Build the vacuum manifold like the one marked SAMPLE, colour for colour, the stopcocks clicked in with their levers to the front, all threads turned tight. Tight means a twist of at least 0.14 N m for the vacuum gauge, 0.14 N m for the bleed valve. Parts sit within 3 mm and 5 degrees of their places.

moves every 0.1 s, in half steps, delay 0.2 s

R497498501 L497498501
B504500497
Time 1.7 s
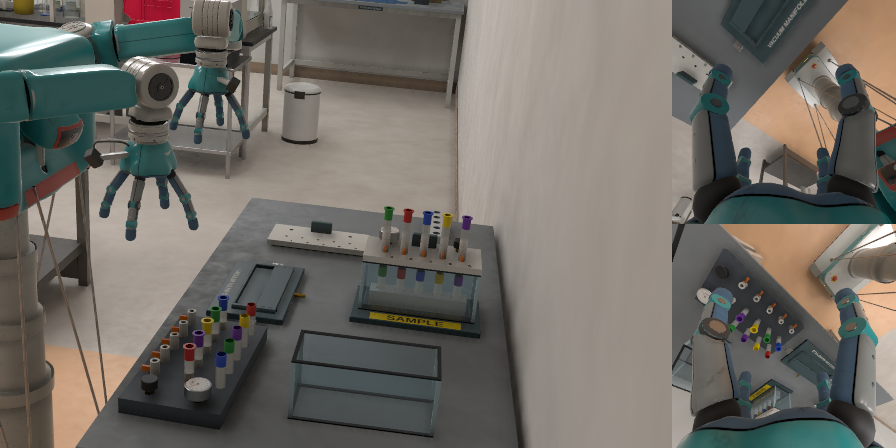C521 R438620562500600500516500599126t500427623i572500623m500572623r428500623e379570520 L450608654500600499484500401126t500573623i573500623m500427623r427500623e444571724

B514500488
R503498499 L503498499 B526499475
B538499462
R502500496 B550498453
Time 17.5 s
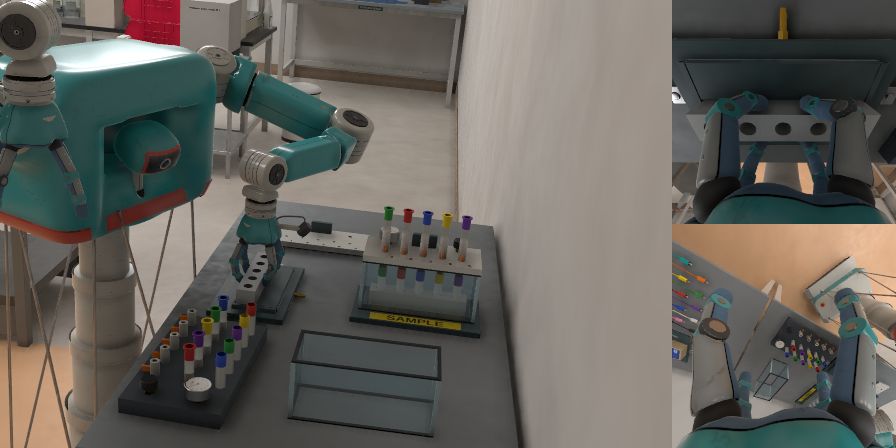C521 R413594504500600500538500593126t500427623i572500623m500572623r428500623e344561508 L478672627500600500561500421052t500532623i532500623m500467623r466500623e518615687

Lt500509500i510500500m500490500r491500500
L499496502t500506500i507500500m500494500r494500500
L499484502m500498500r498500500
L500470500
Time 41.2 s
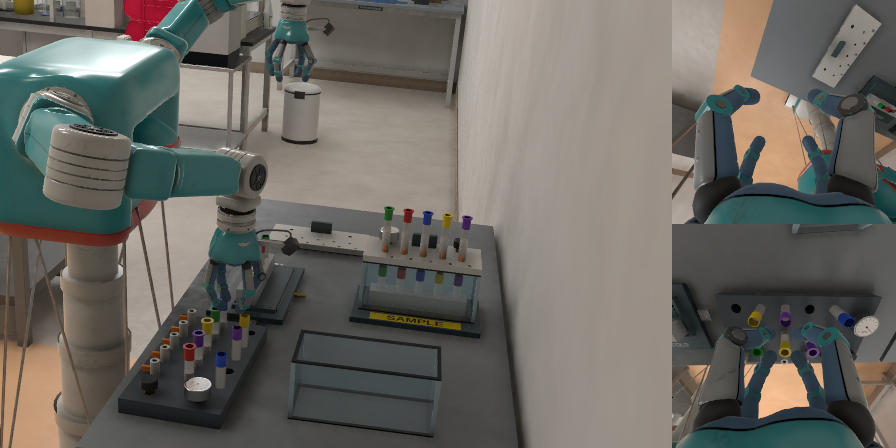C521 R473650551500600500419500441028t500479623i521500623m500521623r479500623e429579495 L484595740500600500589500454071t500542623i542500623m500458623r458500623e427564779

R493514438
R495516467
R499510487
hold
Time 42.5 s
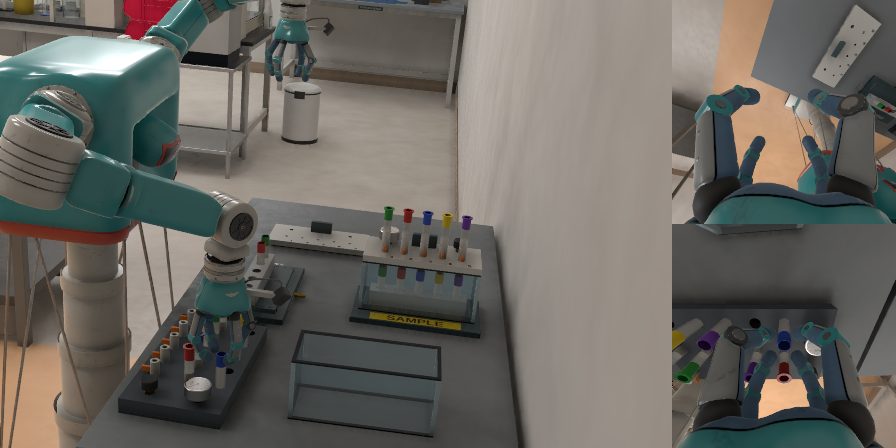C521 R471662532500600500418500442028t500479623i521500623m500521623r479500623e418579492 L484594740500600500589500454071t500542623i542500623m500458623r458500623e427563779

hold
hold
Rt500503500i496500500m500497500r504500500
Rt500504500m500496500r505500500
Ri495500500r505500500
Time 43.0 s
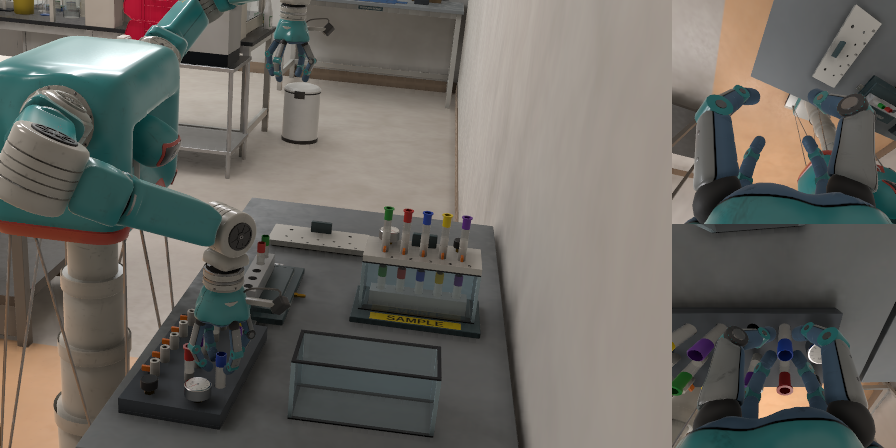C521 R471665532501600500418501442028t500479623i521500623m500521623r479500623e419580492 L484595740500600500589500454071t500542623i542500623m500458623r458500623e427563779

Rt500504500i495500500m500496500r505500500
Rt500504500i495500500m500496500r505500500
Rt500504500i495500500m500496500r505500500
Rt500504500i495500500m500496500r505500500
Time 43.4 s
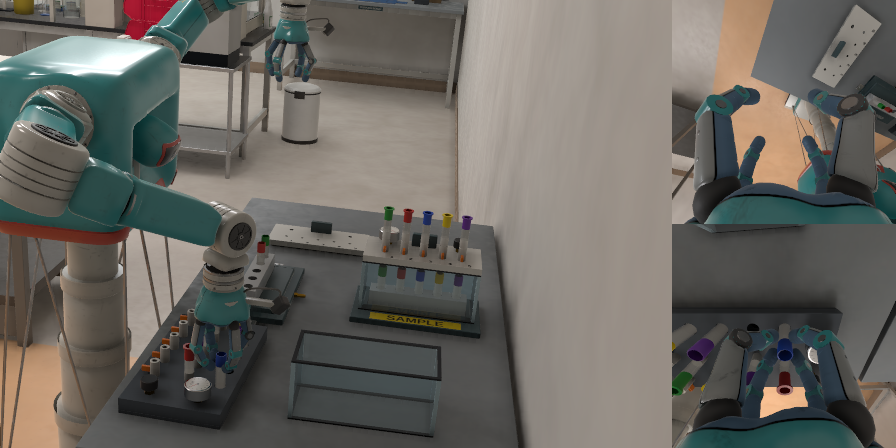C521 R471665532501600500418501442019t500484623i516500623m500516623r484500623e419580492 L484595740500600500589500454071t500542623i542500623m500458623r458500623e427563779

Rt500504500i499500499m500495500r501500499
Rt500501500i497500499m500498500r503500499
Rt500505497i490500494m500491495r511500494
Rt500510494i482500490m500484490r518500490
Rt500513492i479500487m500481487r521500487
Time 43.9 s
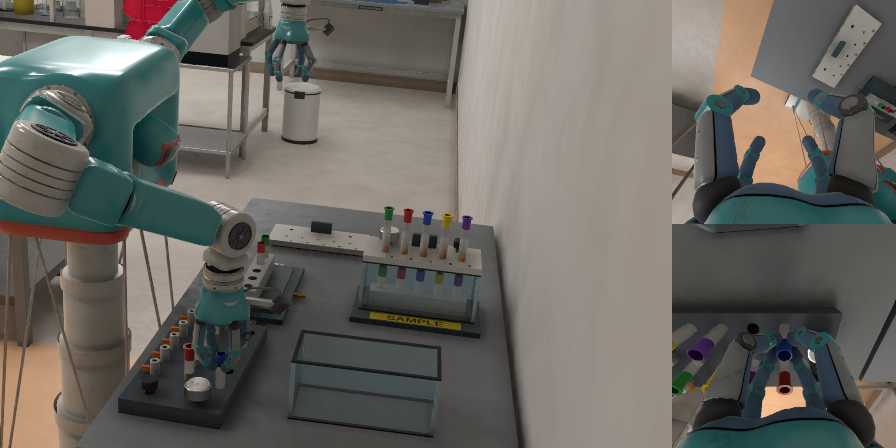C521 R471664532501600500418501442013t500487623i513500624m500514624r487500624e419580492 L484595740500600500589500454071t500542623i542500623m500458623r458500623e427563779

R498494499t500512493i480500488m500482489r520500488
R499478502
R500456504i481500489
R501434512
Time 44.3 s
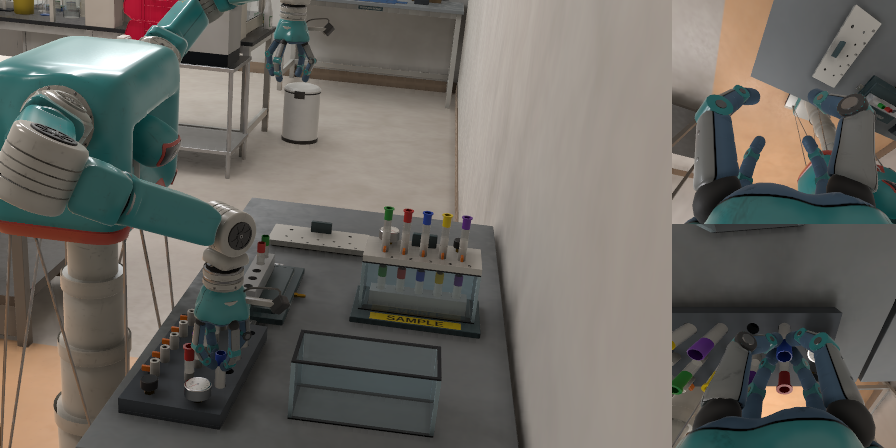C521 R471664532501600500418501442011t500489622i512500623m500513622r488500623e419580492 L484595740500600500589500454071t500542623i542500623m500458623r458500623e427563779

R502420525
R502418549
R504426574
R506446593499498502500
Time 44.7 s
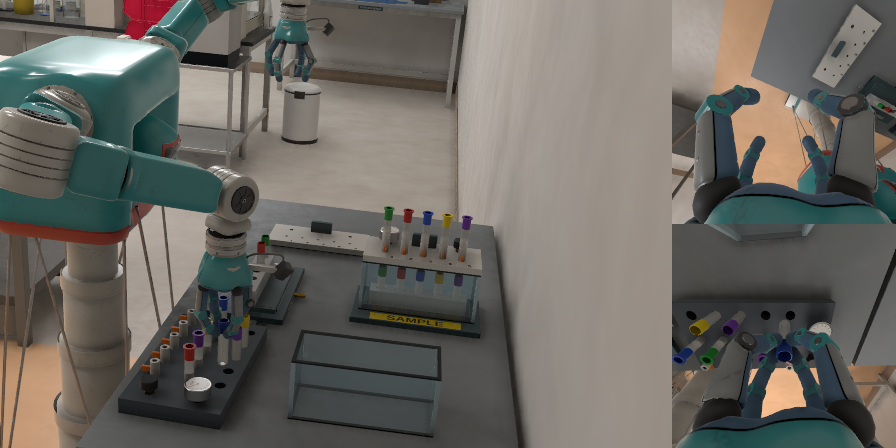C521 R472650536501600500418501442011t500489622i512500623m500512622r488500623e417575492 L484595740500600500589500454071t500542623i542500623m500458623r458500623e427563779

R508466604e587504531
R507488611
R506500613
R506506613502498501500
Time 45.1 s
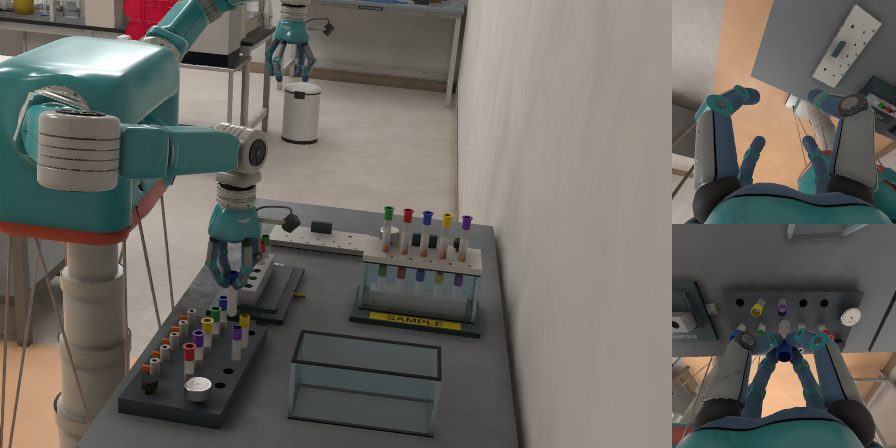C521 R473640556500600499419500441011t500489622i512500623m500512622r488500623e429575496 L484595740500600500589500454071t500542623i542500623m500458623r458500623e427563779

R506506613
R506508613e595518582
R506512613e587512590
R507514611e578518599
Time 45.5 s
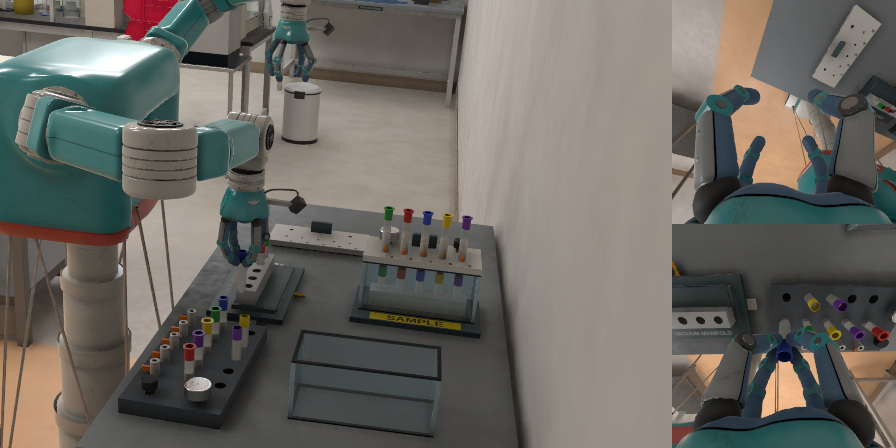C521 R474642580500600500419500441011t500489622i512500623m500512622r488500623e451580509 L484595740500600500589500454071t500542623i542500623m500458623r458500623e427564779

R505514610500498500500
R507512611
R505512610501498498500
R504516603
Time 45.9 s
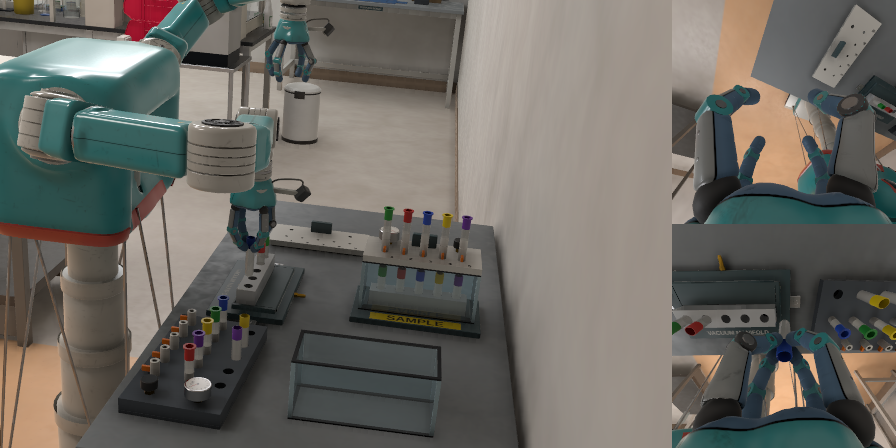C521 R476645604499600499420499440011t500489622i512500623m500512622r488500623e469583530 L484595740500600500589500454071t500542623i542500623m500458623r458500623e427564779

R505518592
R504520565
R501520538
R500512515
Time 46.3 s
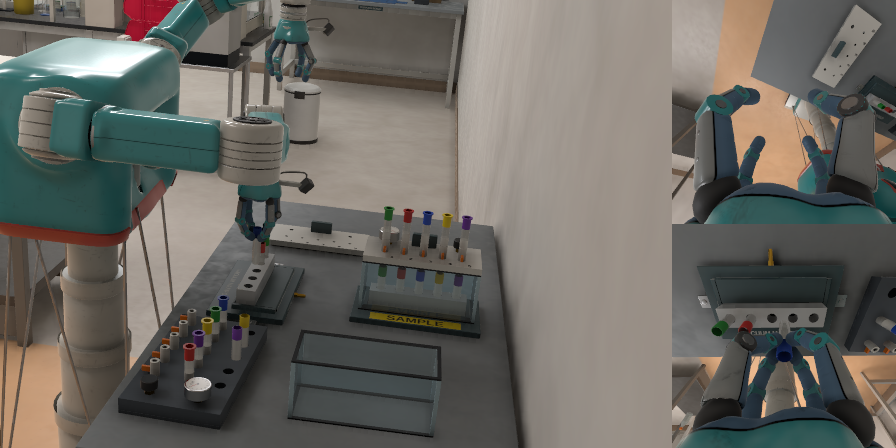C521 R477649625500600499420499440011t500489622i512500623m500512622r488500623e477587551 L484595740500600500589500454071t500542623i542500623m500458623r458500623e427564779

hold
hold
hold
hold
R498512499
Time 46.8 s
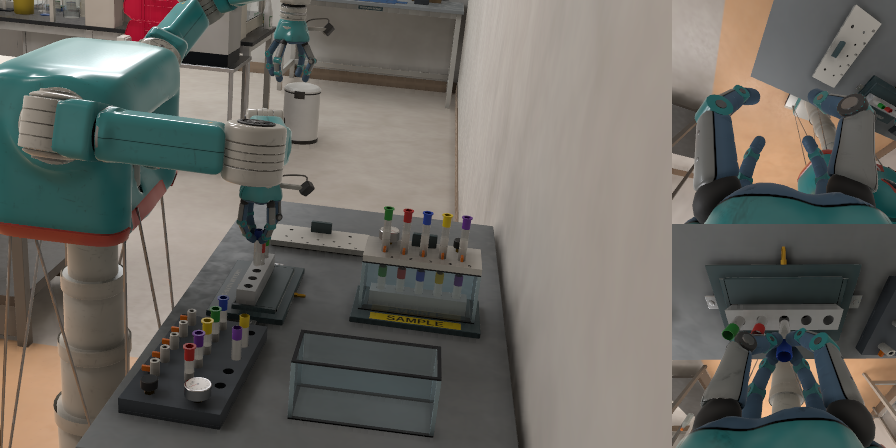C521 R477651628500600500420500440011t500489622i512500623m500512622r488500623e478589556 L484595740500600500589500454071t500542623i542500623m500458623r458500623e427564779

R498528499
R498536499
R498536499500498500500
R498530499
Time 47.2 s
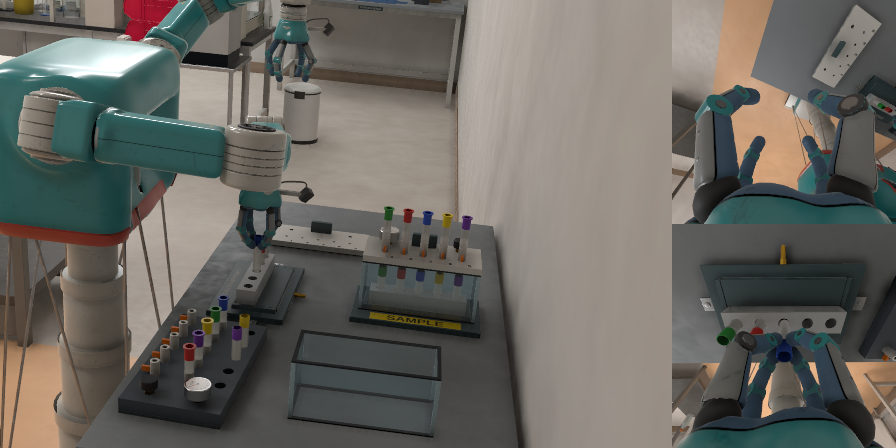C521 R477656628500600500420500440011t500489622i512500623m500512622r488500623e478591556 L484595740500600500589500454071t500542623i542500623m500458623r458500623e427564779

R500520500
hold
R498502499
R498498499
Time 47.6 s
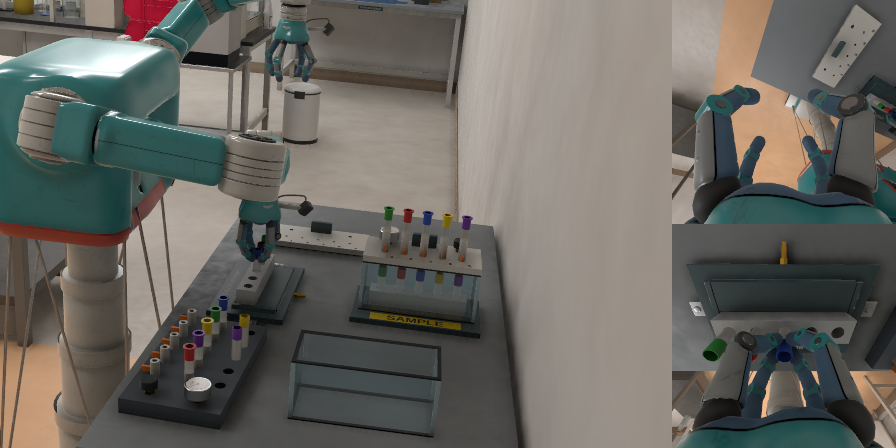C521 R477662628500600500421500439011t500489622i512500623m500512622r488500623e478595557 L484595740500600500589500454071t500542623i542500623m500458623r458500623e427564779

hold
Rt500509495i485500492m500486492r515500492
Rt500503499i495500498m500495498r505500498
Rt500499500i501500500m500501500r499500500
Rt500498500i502500500m500502500r498500500
Rt500497500i503500500m500503500r497500500
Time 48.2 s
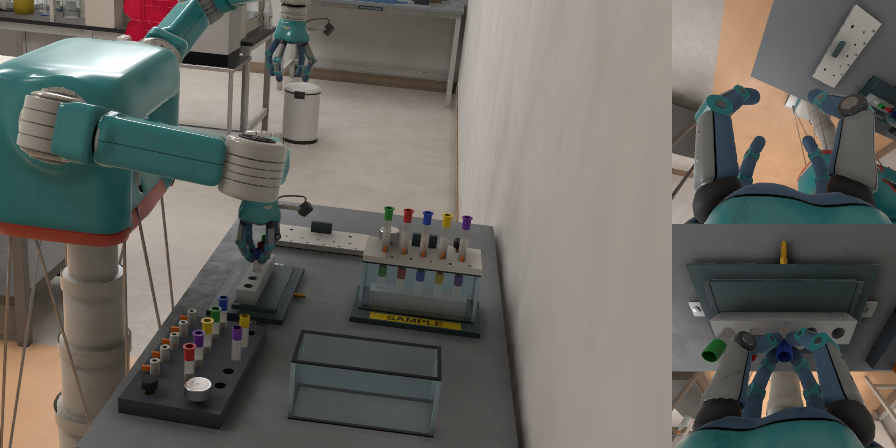C521 R477661628500600500421500439013t500488623i513500623m500514623r487500623e478596557 L484595740500600500589500454071t500542623i542500623m500458623r458500623e427564779

Rt500496500i504500500m500504500r496500500
R498496499t500493500i507500500m500506500r493500500
R500478500
R498456499
R499436488
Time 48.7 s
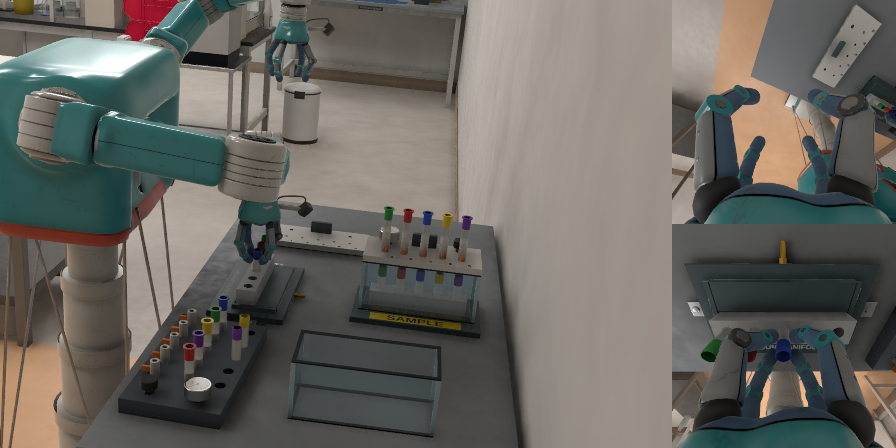C521 R477661628500600500421500439024t500482623i518500623m500519623r482500623e478596557 L484595740500600500589500454071t500542623i542500623m500458623r458500623e427564779

R500428471500502500500
R497446437
R496472406t500500501
R497494391500502500500
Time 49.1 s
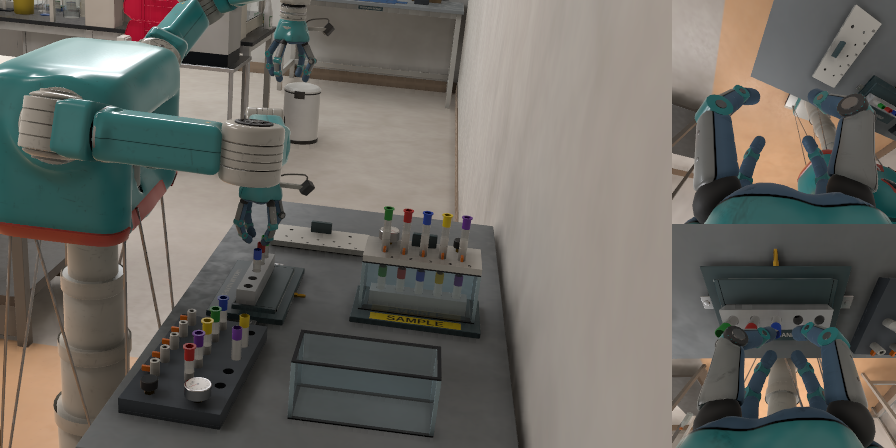C521 R477648624500600500420500440028t500479623i521500623m500521623r479500623e477589553 L484595740500600500589500454071t500542623i542500623m500458623r458500623e427564779

R497506389
R497512389499502502500e446494401
R497512389499502502500
R497510389500502500500
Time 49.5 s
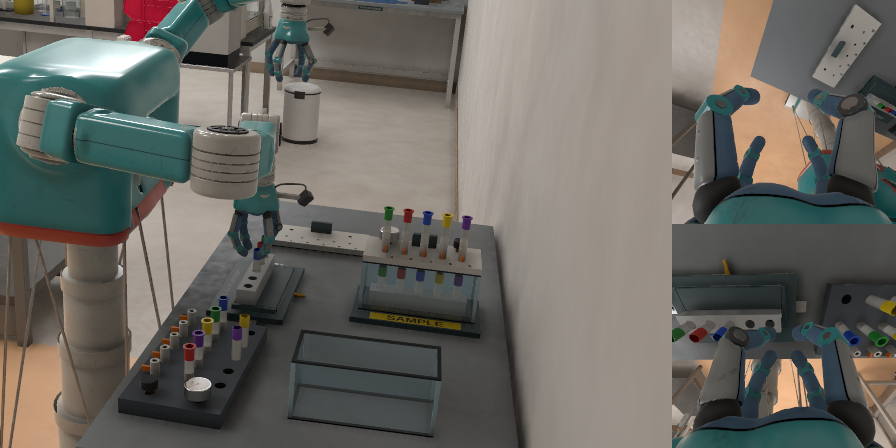C521 R477648601500600500420500440028t500479623i521500623m500521623r479500623e470586532 L484595740500600500589500454071t500542623i542500623m500458623r458500623e427564779

R497512391
R498512398
R498514407500502500500
R497516433
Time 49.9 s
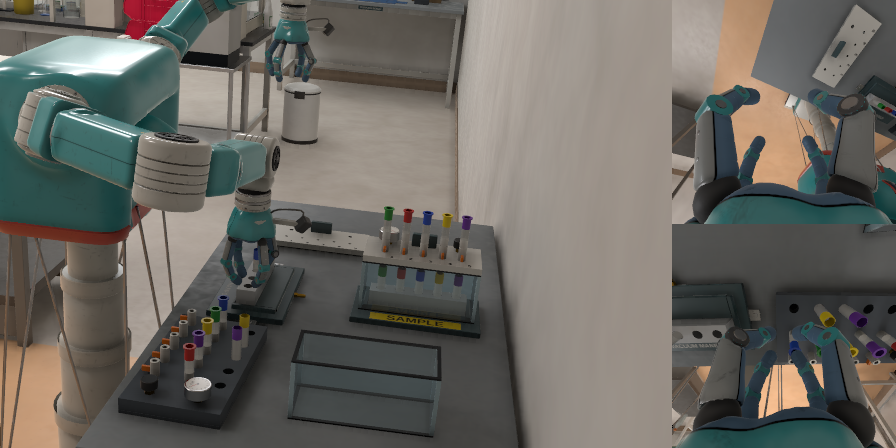C521 R477651577500600500419500442028t500479623i521500623m500521623r479500623e455585512 L484595740500600500589500454071t500542623i542500623m500458623r458500623e427563779

R498516460
R500510485498500499500
hold
hold
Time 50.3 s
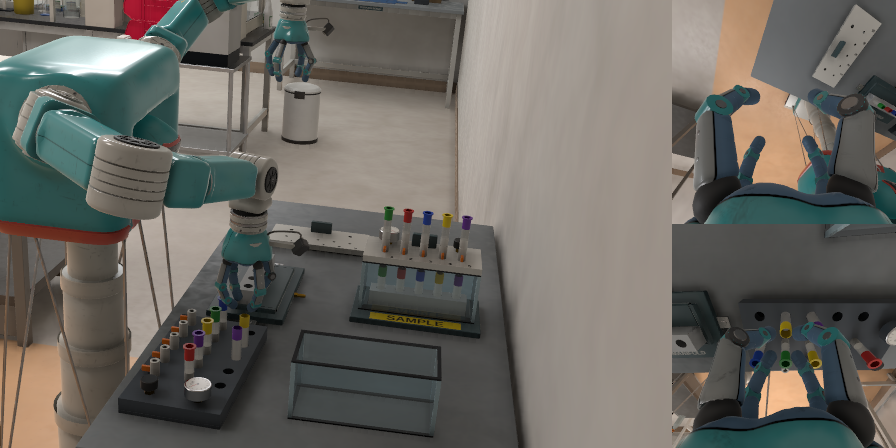C521 R477655564500600500418500442028t500479623i521500623m500521623r479500623e443584502 L484595740500600500589500454071t500542623i542500623m500458623r458500623e427563779

hold
hold
R498520499
R498542499
R500544500
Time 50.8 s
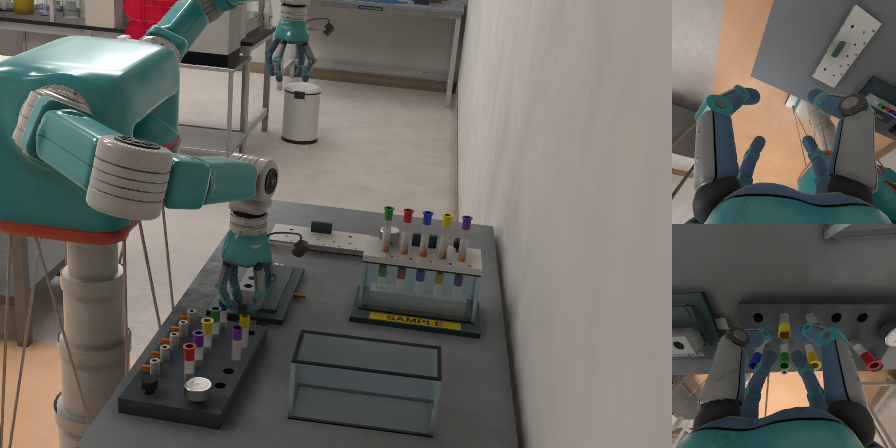C521 R477655565500600500418500442028t500479623i521500623m500521623r479500623e443584502 L484595740500600500589500454071t500542623i542500623m500458623r458500623e427563779

R500532500
R498518499e502508501
Re502498501
R500498500500500500500
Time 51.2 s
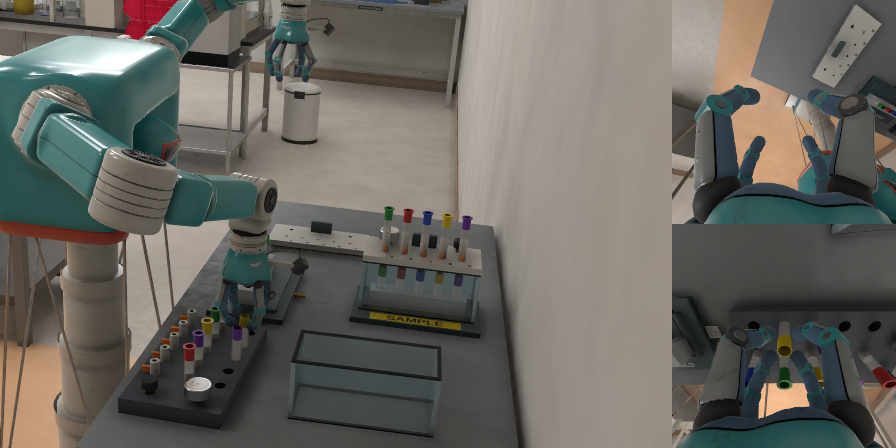C521 R477663564500600500418500442028t500479623i521500623m500521623r479500623e444589503 L484595740500600500589500454071t500542623i542500623m500458623r458500623e427563779

hold
Rt500505500i496500500m500497500r504500500
Rt500506500i495500500m500496500r505500500
Rt500506500i495500500r505500500
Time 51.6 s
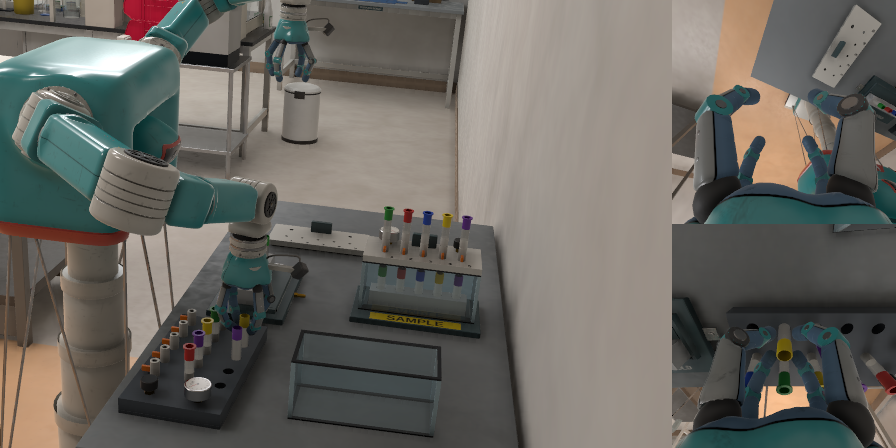C521 R477664564500600500418500442028t500479623i521500623m500521623r479500623e445589503 L484595740500600500589500454071t500542623i542500623m500458623r458500623e427564779

Rt500506500i495500500m500496500r506500500
Rt500506500i495500500m500496500r506500500
Rt500506500i495500500m500496501r506500500
Rt500506500i495500500m500495500r506500500
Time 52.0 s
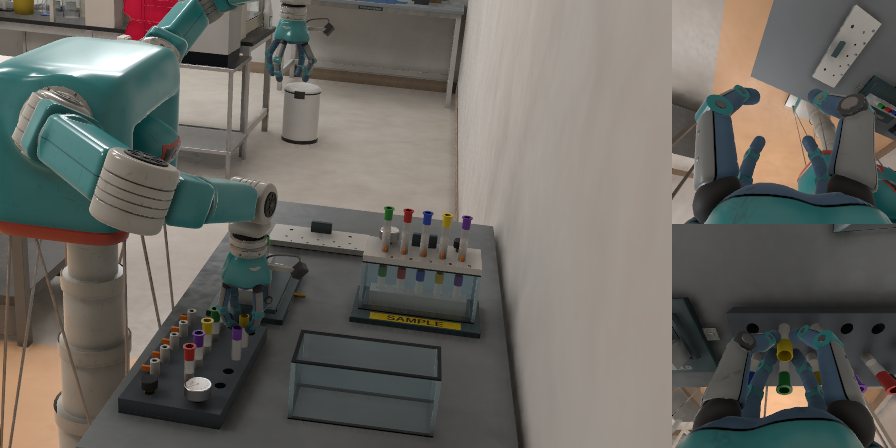C521 R477664564500600500418500442016t500487624i516500623m500517623r485500624e445589503 L484595740500600500589500454071t500542623i542500623m500458623r458500623e427564779

Rt500502499i498500499m500498499r502500499
Rt500507496i491500495m500490495r509500495
Rt500512492i484500490m500483490r516500490
R498496499t500515490i480500487m500479487r520500487
R500480500t500514491i481500488r519500488
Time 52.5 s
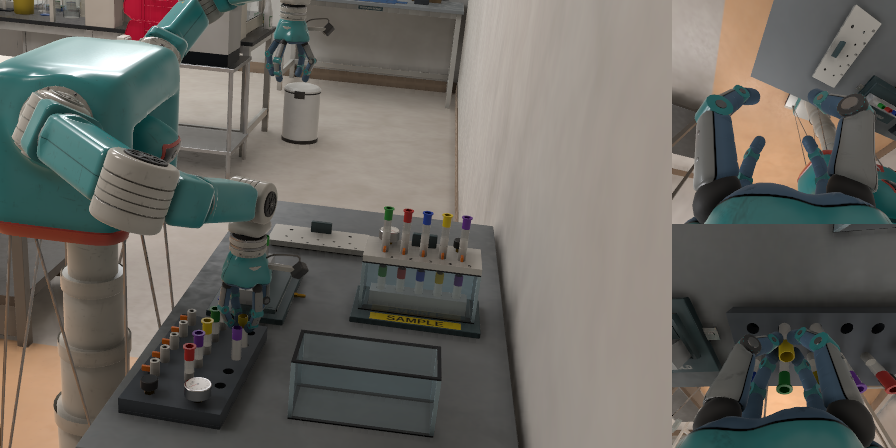C521 R477664564500600500418500442012t500490624i513500624m500516624r488500624e445589503 L484595740500600500589500454071t500542623i542500623m500458623r458500623e427564779

R499460502t500513492i481500489m500480488r518500489
R500444511
R498436523
R499450552500498500500
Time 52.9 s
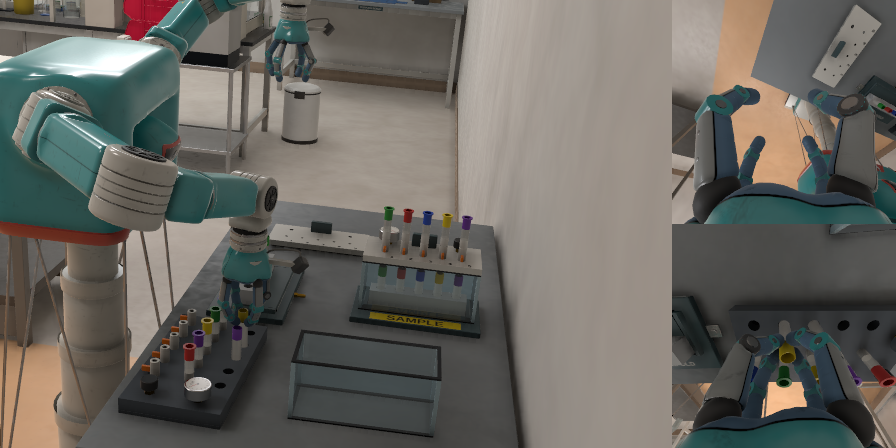C521 R477661564500600500418500442010t500491623i512500623m500515623r489500623e444587503 L484595740500600500589500454071t500542623i542500623m500458623r458500623e427564779

R499468581
R498482596500498500500e574506564
R499486600500498500500e576502576
R498490602500498500500
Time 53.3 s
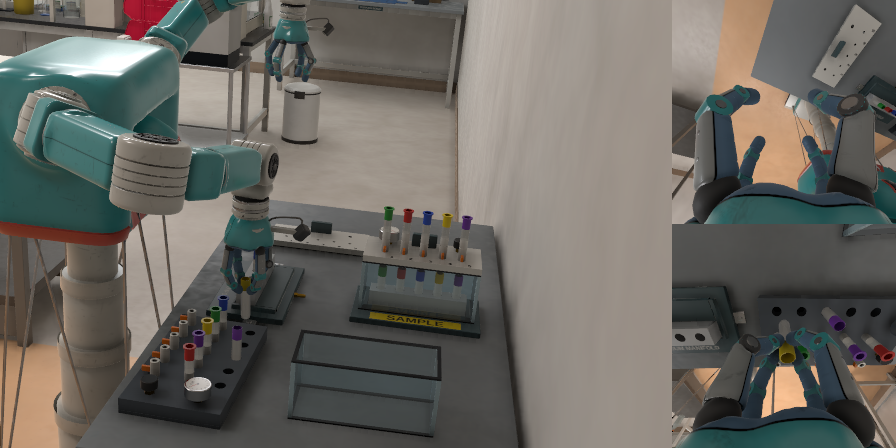C521 R477651575500600500419500441010t500491623i512500623m500515623r489500623e451584508 L484595740500600500589500454071t500542623i542500623m500458623r458500623e427564779

R496492601502498501500
R499492600502498501500
R498492598500496500500
R496496591
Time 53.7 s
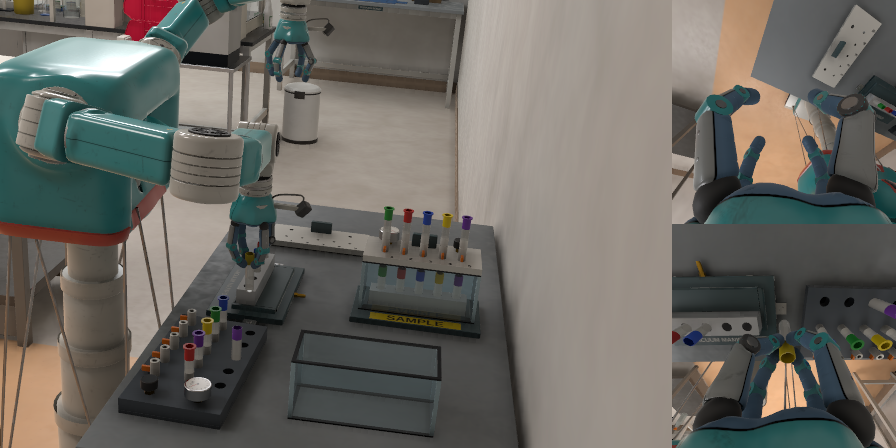C521 R476649596500600500420500440010t500491623i512500623m500515623r489500623e466586525 L484595740500600500589500454071t500542623i542500623m500458623r458500623e427564779

R497504580
R498512554
R498516528
R499510508
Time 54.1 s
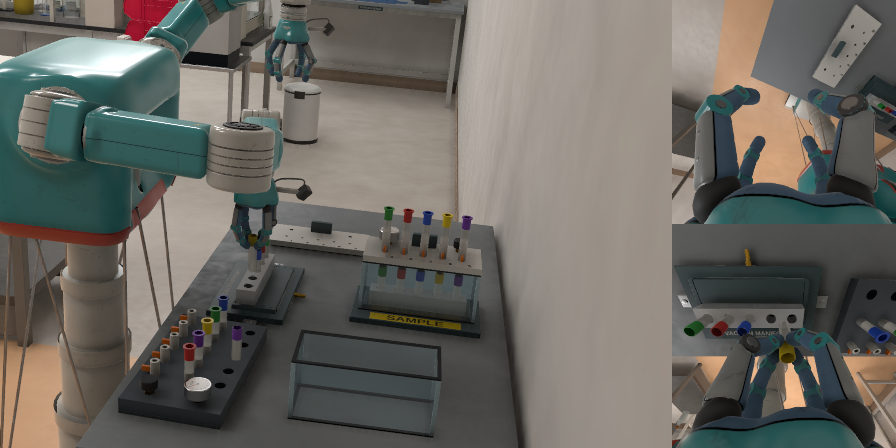C521 R476649616499600500421499439010t500491623i512500623m500515623r489500623e475588544 L484595740500600500589500454071t500542623i542500623m500458623r458500623e427564779

R499502502
Ri481501489m501480488r517501490
Ri481501489m501480488r517501490
R498498499i481501489m501480488r517501490
Rt500512493i481501489m501480488r517501490
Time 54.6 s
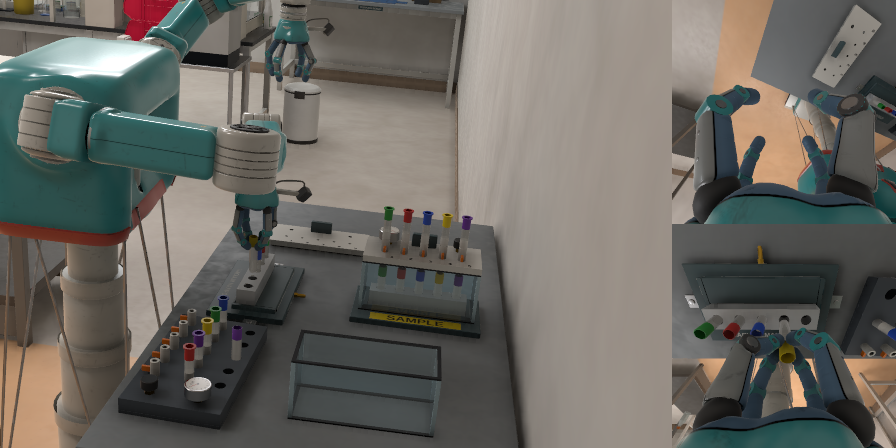C521 R476651620499600500421499439010t500491623i512500623m500515623r489500623e476589547 L484595740500600500589500454071t500542623i542500623m500458623r458500623e427564779

Ri481501489m501480488r517501490
Ri481501489m501480488r517501490
R498500499i481502489m501480488r517502490
R498508499i481502489m501480488r517502490
R498518499i481502489m501480488r517502490
R498526499i481502489m501479488r517502490
R500528500i481502489m501479488r517502490
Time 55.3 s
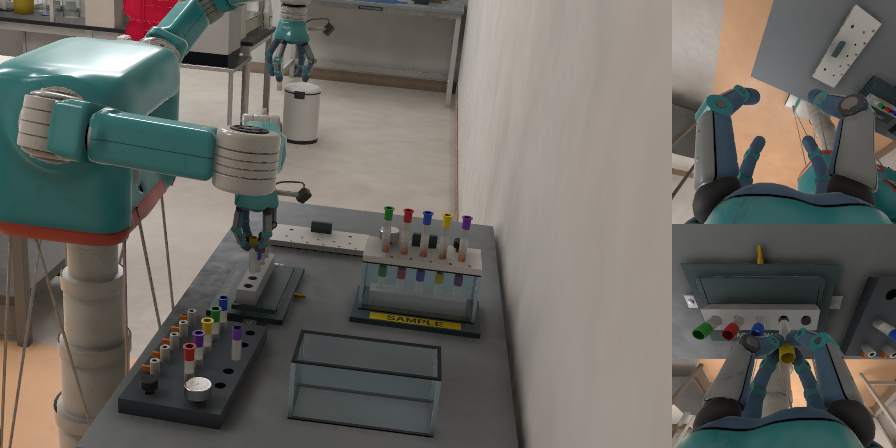C521 R476652619499600500421499439010t500491623i512500623m500515623r489500623e476590547 L484595740500600500589500454071t500542623i542500623m500458623r458500623e427564779

R498528499i481502489m501479488r517502490
R498526499i481502489m501479488r517502490
R498520499i481502489m501479488r517502490
R500514500i481502489m501479488r517502490
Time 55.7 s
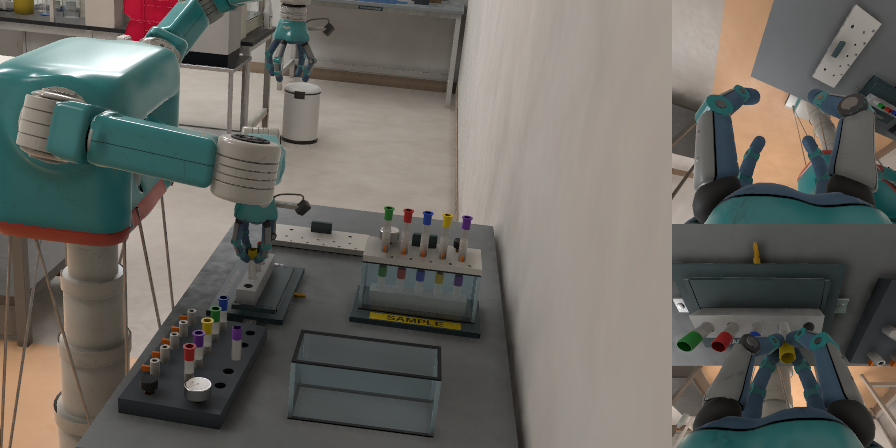C521 R476658619499600500421499439010t500491623i512500623m500515623r489500623e476594547 L484595740500600500589500454071t500542623i542500623m500458623r458500623e427564779

R498508499i481502489m501479488r517502490
R498502499i481502489m501479487r517502490
Ri481502489m501479487r517502490
Ri481502489m501479487r517502490
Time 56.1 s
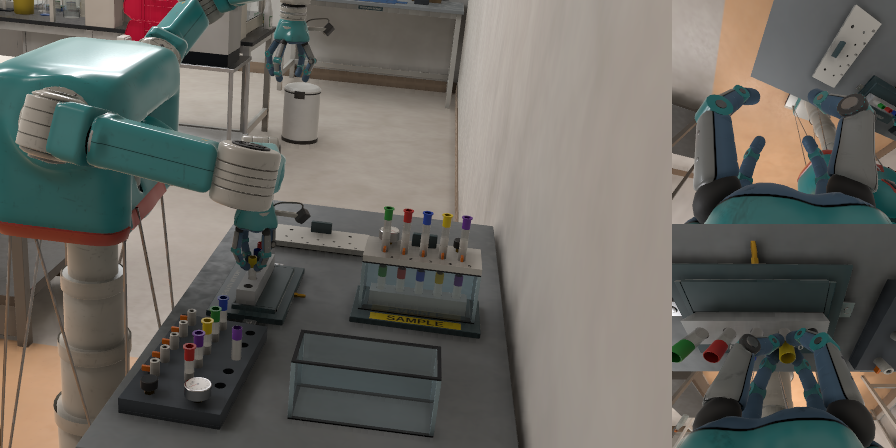C521 R476662620499600500421500439010t500491623i512500623m500515623r489500623e476596548 L484595740500600500589500454071t500542623i542500623m500458623r458500623e427564779

R500498500i481502489m501479488r517502490
Ri481502489m502479488r517502490
Ri481502489m502479488r517502490
Ri481502488m502479487r517502490
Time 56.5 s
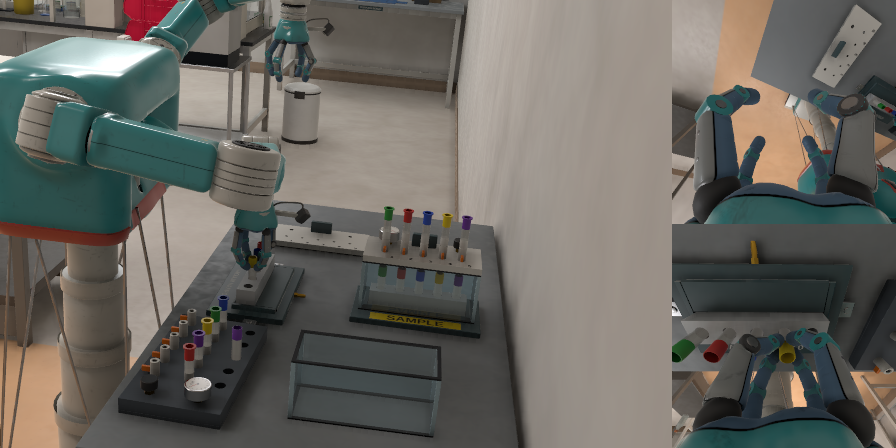C521 R476662620499600500421500439010t500491623i512500623m500514623r489500623e476596548 L484595740500600500589500454071t500542623i542500623m500458623r458500623e427564779

Ri481502488m502479487r517502490
Ri481502489m502479487r517502490
Ri481502489m502479487r517502490
Ri481502489m502479487r517502490
Ri482502489m502480488r516502491
Rt500506497i491501495m501490495r508501496
R498500499500498500500t500499500i500500501m500500501r500500501
R496502498t500498500i501500500m500501500r498500500
Rt500497500i503500500m500503500r497500500
Rt500497499i503500499m500503499r496500499
